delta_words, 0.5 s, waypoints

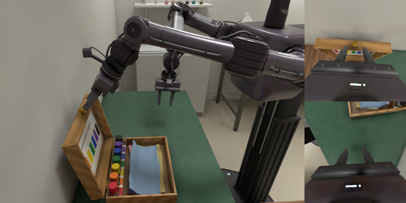R 63 509 872, -9 100 0, -100 -9 -3, 46. L -206 348 601, -61 79 -3, -5 0 100, 49. Base. Camera 681, 0 50 87, 100 -1 0

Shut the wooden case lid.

R right 0 L left 27 down 30 near 2 ccw 1 tipleft 1 B500500500
